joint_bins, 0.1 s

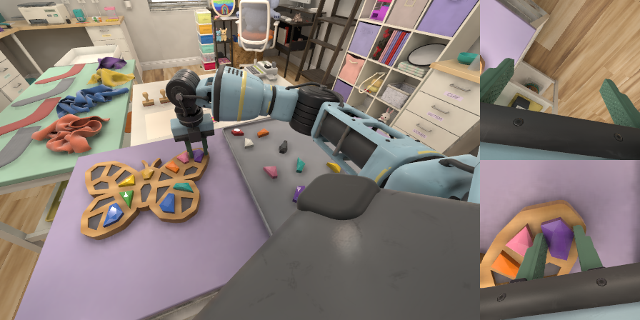R joints 110 38 -75 84 -100 96 69, 596 -242 35, 1 1 -100, -43 -90 -1, 34. L joints 15 126 40 110 128 -94 39, 414 336 286, 0 0 -100, 0 100 0, 110. Torso joints 329. Base. Head -43 46. Camera 198 -55 431, 51 -47 -72, -68 -73 0

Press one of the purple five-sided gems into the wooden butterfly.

128 128 128 128 128 128 128 60 128 128 128 128 128 128 128 255 128 128 128 128 128 128
